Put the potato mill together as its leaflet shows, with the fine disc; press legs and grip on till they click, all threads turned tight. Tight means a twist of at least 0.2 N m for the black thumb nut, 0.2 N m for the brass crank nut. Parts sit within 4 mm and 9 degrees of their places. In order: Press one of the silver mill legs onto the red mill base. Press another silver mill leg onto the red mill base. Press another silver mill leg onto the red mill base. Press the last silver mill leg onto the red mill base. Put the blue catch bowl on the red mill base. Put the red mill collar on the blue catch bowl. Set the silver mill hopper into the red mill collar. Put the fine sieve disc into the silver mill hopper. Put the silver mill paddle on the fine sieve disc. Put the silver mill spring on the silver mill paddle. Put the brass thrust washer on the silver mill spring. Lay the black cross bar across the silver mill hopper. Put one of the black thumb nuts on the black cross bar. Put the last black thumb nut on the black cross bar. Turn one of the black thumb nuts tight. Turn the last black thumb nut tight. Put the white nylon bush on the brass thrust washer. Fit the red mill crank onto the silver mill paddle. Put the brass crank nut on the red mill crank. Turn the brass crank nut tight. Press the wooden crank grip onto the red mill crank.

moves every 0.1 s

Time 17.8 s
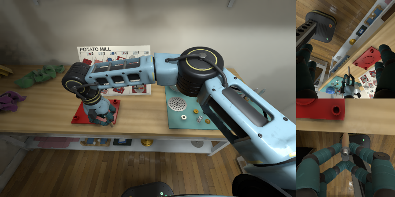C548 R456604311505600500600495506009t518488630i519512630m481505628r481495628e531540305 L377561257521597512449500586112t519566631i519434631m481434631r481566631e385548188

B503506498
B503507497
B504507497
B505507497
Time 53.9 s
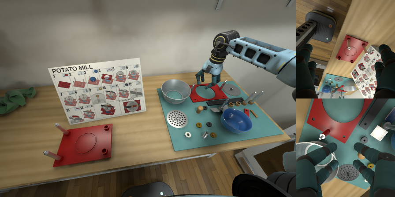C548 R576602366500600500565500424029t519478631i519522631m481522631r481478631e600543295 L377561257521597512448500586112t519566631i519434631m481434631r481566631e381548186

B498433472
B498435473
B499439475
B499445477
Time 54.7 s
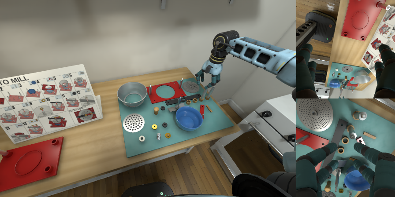C548 R575602366500600500565500424029t519478631i519522631m481522631r481478631e601543295 L376560257520597512448500586112t519566631i519434631m481434631r481566631e381548187

hold
hold
hold
hold
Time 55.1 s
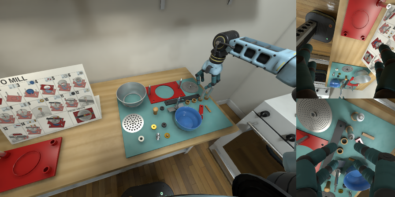C548 R576602366500600500565500424029t519478631i519522631m481522631r481478631e605543295 L377561257521597512448500586112t519566631i519434631m481434631r481566631e384548188

hold
R503502499
R507507497500501500500
R510515494
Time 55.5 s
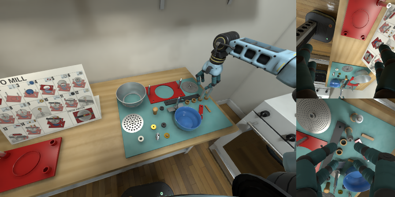C548 R576603366500600500565500424029t519478631i519522631m481522631r481478631e604544295 L376561257521597512448500586112t519566631i519434631m481434631r481566631e383548188

R510525494
R506532496
R503531498
R501524499
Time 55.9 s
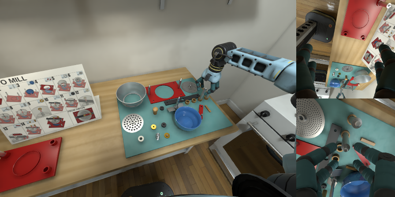C548 R579614365500600499564499423029t519478631i519522631m481522631r481478631e605547294 L376561257521597512448500586112t519566631i519434631m481434631r481566631e383548188

R500514499
hold
hold
hold
hold
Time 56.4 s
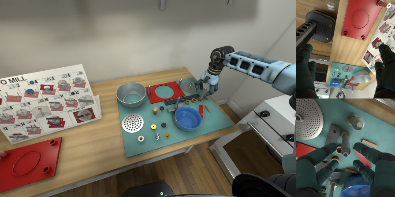C548 R579616365500600500564500423029t519478631i519522631m481522631r481478631e605548294 L376561257521597512448500586112t519566631i519434631m481434631r481566631e384548188

R500499499501501500500
R499498499
hold
R499499499
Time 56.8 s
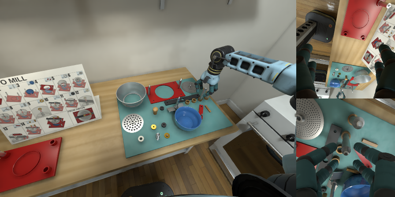C548 R579616365500600500563500423029t519478631i519522631m481522631r481478631e606548294 L376561257521597512448500586112t519566631i519434631m481434631r481566631e384548188

hold
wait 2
R500500499500499501500t500504500i500495500m500495500r500505500
R500500498500498501500
R501500498500497500500t500504500i500495500m500495500
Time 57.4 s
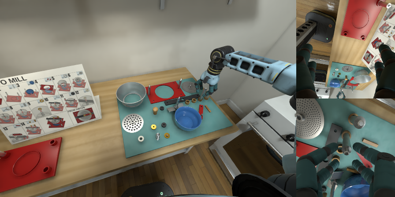C548 R578616365500600500564501423023t519481631i519519631m481519631r481481631e606548294 L376561257521597512448500586112t519566631i519434631m481434631r481566631e384548188

R501499498500497500500t500504500i500495500m500495500r500505500
R501499499500496500500t500504500i500495500m500495500r500505500
R501499499500496500500t500504500i500495500m500495500
R501500499500497500500t500504500i500495500m500495500r500505500
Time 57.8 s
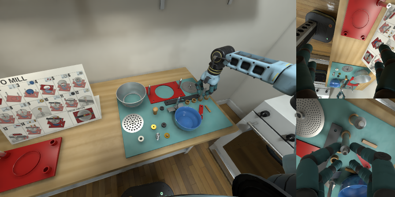C548 R579616365500600500567500426014t519485631i519515631m481514631r481486631e606548294 L376561257521597512448500586112t519566631i519434631m481434631r481566631e384548188

R501500498500497500500t500505498i500491496m500492497r500508497
R501500498500497500500t500516492i500474486m500476487r500524487
R501499499500497500500t500526485i500461472m500464474r500535474
R500498499t500528483i500459468m500466472r500534473
